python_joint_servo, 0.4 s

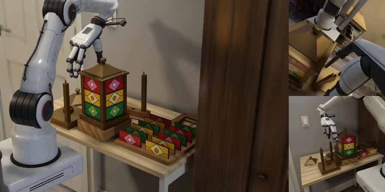R joints -25 32 71 -48 151 139, 490 232 240, -4 0 -100, -100 -7 4, 136, tips 22 -16 175, 33 147 178, 9 146 178, -14 58 93, -30 55 85. Torso joints 477. Base. Camera -649 -1172 850, 68 63 -38, 69 -73 1
arm.servo_j([-0.428, 0.551, 1.242, -0.845, 2.637, 2.428])
arm.gripper.move(0.136)
arm.move_thumb(0.022, -0.016, 0.175)
arm.move_index(0.033, 0.147, 0.178)
arm.move_middle(0.009, 0.146, 0.178)
arm.move_ring(-0.014, 0.058, 0.093)
arm.move_little(-0.030, 0.055, 0.085)
torso.move(0.477)
base.move(0.000, 0.000, 0.000)

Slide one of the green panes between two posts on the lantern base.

arm.servo_j([-0.430, 0.538, 1.257, -0.838, 2.631, 2.435])
arm.gripper.move(0.131)
arm.move_thumb(0.022, -0.004, 0.176)
arm.move_index(0.033, 0.141, 0.177)
arm.move_middle(0.009, 0.142, 0.178)
